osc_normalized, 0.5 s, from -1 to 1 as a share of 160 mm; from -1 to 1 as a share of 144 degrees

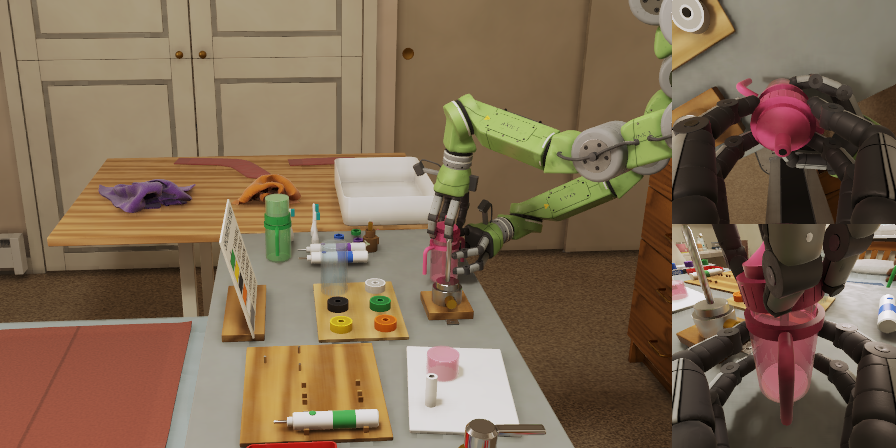R 472 -66 854, 69 71 -15, 72 -69 1, 52, tips 19 -34 146, 18 34 146, -18 34 146, -18 -34 146. L 476 -61 918, 10 -6 -99, -25 -97 3, 40, tips 19 27 146, 18 -29 146, -18 -29 146, -18 28 146. Base. Camera 407 1533 1517, 18 -92 -35, -98 -19 0

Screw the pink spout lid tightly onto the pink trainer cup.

[0.001, -0.002, -0.001, 0.000, 0.000, 0.000, 0.40, 0.000, 0.000, 0.000, 0.000, 0.000, 0.000, 0.000, 0.000, 0.000, 0.000, 0.000, 0.000, 0.002, -0.003, -0.035, 0.020, 0.035, 0.000, 0.60, 0.000, 0.000, 0.000, 0.000, 0.000, 0.000, 0.000, 0.000, 0.000, 0.000, 0.000, 0.000, 0.000, 0.000, 0.000]
